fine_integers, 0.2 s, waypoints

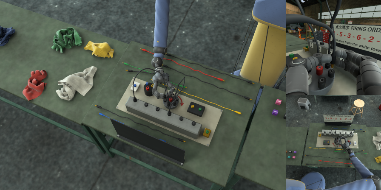R 772 -461 981, 76 64 -5, 64 -76 6, 7, tips 0 -15 158, 15 13 160, -15 14 160. Base. Camera 1499 -17 2623, -36 -31 -88, -51 86 -9
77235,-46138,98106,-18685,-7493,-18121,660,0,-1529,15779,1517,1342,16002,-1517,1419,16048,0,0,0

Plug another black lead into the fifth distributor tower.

77313,-46153,98024,-18720,-7501,-18110,0,0,-806,15442,1517,581,15612,-1517,635,15668,2,4,0
